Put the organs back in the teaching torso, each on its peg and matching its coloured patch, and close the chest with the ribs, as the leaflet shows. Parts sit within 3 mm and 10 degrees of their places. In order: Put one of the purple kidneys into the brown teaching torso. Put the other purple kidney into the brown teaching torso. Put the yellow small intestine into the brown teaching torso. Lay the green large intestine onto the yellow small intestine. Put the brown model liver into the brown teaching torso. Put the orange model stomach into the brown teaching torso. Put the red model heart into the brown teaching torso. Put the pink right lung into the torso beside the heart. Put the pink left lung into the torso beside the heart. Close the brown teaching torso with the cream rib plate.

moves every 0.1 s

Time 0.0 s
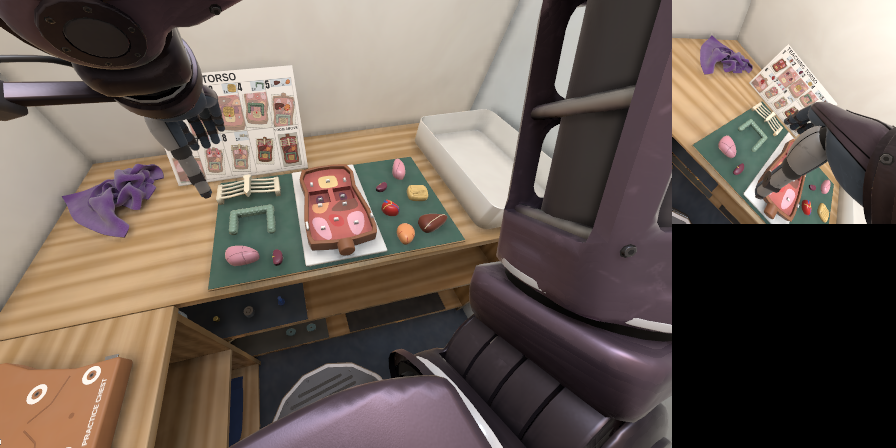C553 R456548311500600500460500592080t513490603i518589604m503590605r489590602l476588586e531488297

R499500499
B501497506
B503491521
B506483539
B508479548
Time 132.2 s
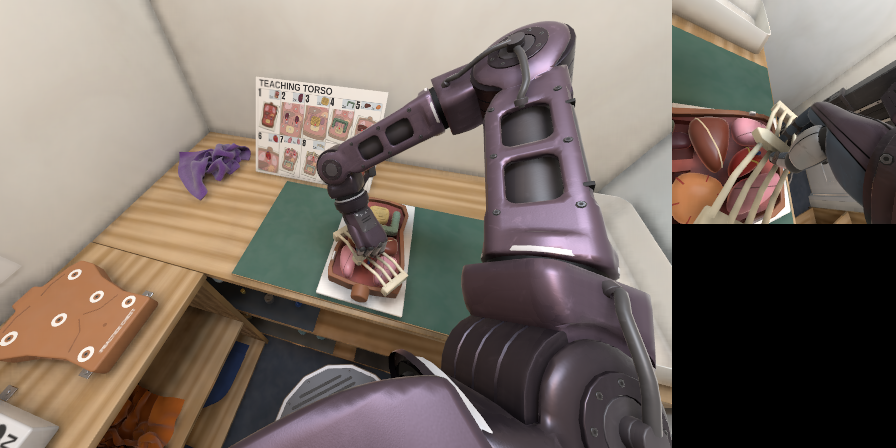C553 R516613319500600501564500423007t513526605i513553605m506538553r492536547l482535543e551530325

R500499498500468500500e478486500
R500500499500471500500
R500499499500475499500e486493500
R499499499500479499500
R499499499500483500500e491495499
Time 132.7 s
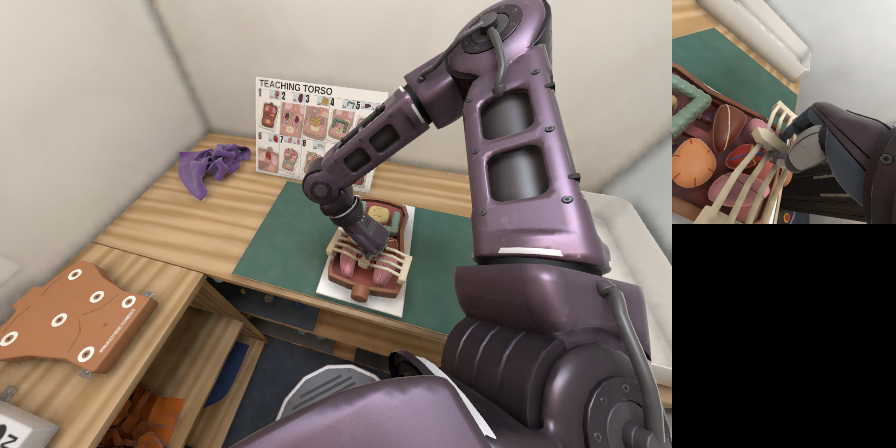C553 R516613319501600500592500460007t513526605i513553605m506538553r492536547l482535543e542526326

R499500499500487500500
R499501499500490500500e492494499
R499503499500494500500e491494499
R499505499500497500500
R500506499e493499500
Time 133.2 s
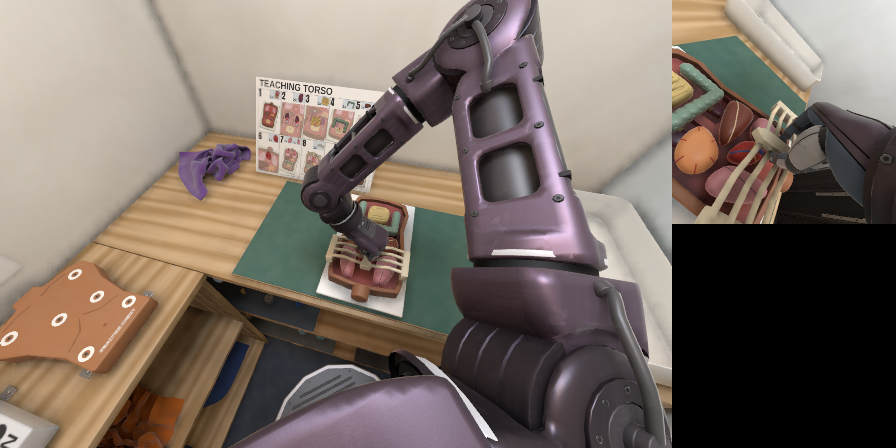C553 R516614319500600500596500472007t513526605i513553605m506538553r492536547l482535543e538524325

R500505499
R499504499
R500504499
R500503499
hold
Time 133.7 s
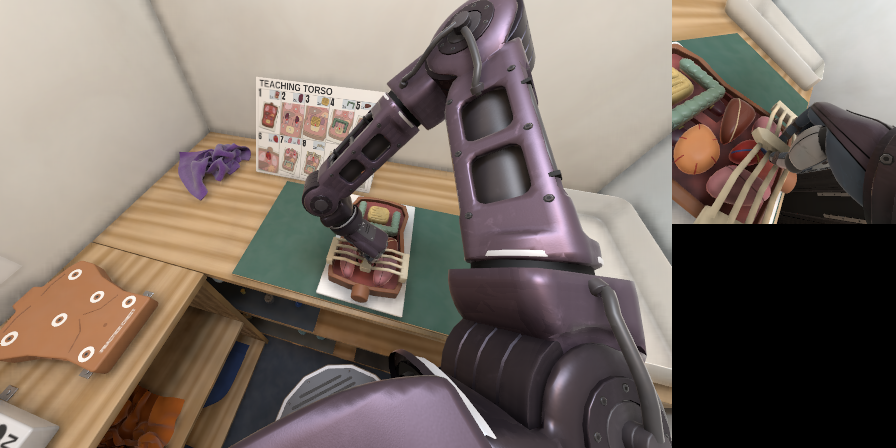C553 R516617319500600500596500472007t513526605i513553605m506538553r492536547l482535543e536525326

hold
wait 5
R500500500
R501502501500501501500
R502503501499501501500
R501504500499501501500
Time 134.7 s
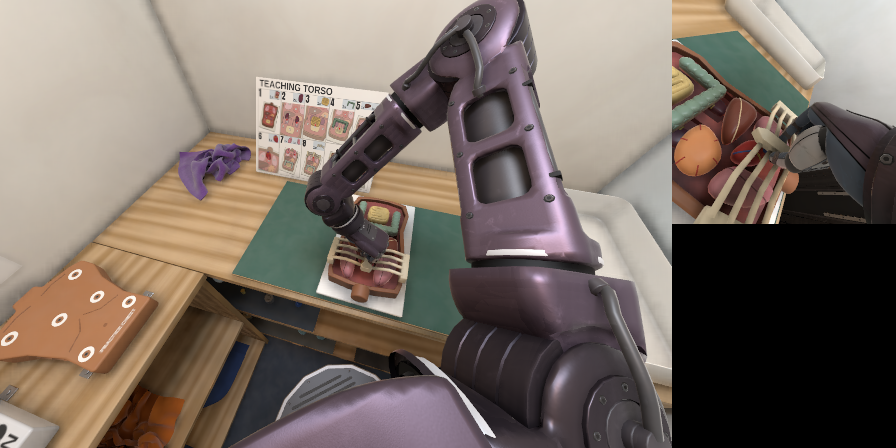C553 R517618320499600499596500471007t513526605i513553605m506538553r492536547l482535543e537525326

R500505499
R499506499
R499506499
R499505499
R500505499
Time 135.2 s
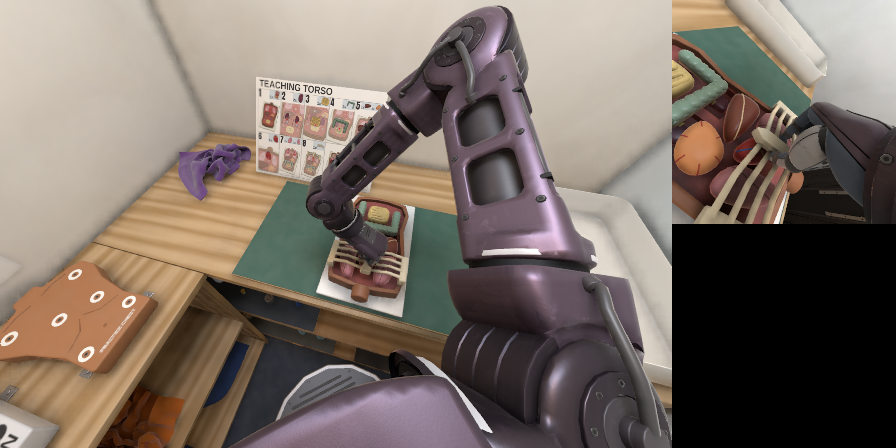C553 R517621320499600499596501471007t513526605i513553605m506538553r492536547l482535543e537528327

R500505499
Rt503519493
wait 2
Rt502514495i501486495
Rt501505499i501495499
R499499499t500499500i500501500
R499497499t500497500i500503500
